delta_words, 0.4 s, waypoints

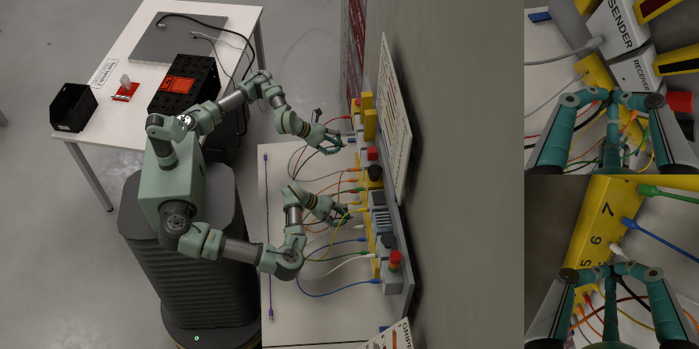R 131 1641 1072, 77 64 -3, -64 77 3, 10, tips 0 -11 143, 13 5 144, -12 5 144. L 124 1491 1296, 77 64 5, 64 -77 4, 10, tips 0 10 143, 13 -6 144, -13 -5 144. Base. Camera 2553, -8 78 62, 99 11 0

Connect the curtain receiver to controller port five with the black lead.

R right 26 down 37 away 35 tipaway 0 close 10t500506498i487495494m513495494 L right 26 down 24 near 7 tipaway 0 close 10t500497499i486503493m514501494 B500500500
